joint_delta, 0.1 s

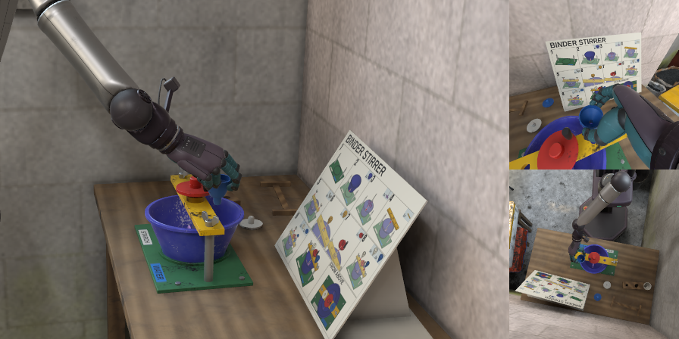R joints -15 28 -52 116 105 35 -56, 554 -159 196, 42 41 -81, 70 -71 0, 45, tips 15 16 124, 24 76 125, 7 76 125, -10 43 56, -22 41 51. Torso joints 657. Base. Camera -10 -1604 746, 39 87 -32, 92 -39 4

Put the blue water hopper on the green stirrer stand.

R481483492553551486444485t501514498i499493499m500492498r500500500l500500500 B500500500
